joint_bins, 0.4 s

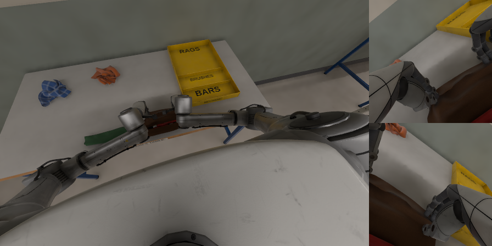R joints 26 33 -65 118 0 -87 81, 513 -95 816, 1 3 -100, 100 -8 0, 15, tips 16 32 134, 26 64 135, 6 63 135, -11 43 71. L joints 27 35 -67 120 -2 -82 77, 518 77 839, 9 -4 -100, -99 7 -9, 0, tips 18 -44 134, 26 -50 134, 6 -51 134, -11 -46 60. Torso joints 784. Base. Camera 113 -19 1461, 41 -14 -90, -31 -95 0

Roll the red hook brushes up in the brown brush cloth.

127 128 128 129 127 128 128 5 129 132 128 128 124 128 128 124 128 128 128 128 128 128 128 128 128 128 128 0 128 128 128 128 128 128 128 128 128 128 128 128 128 128 128 128
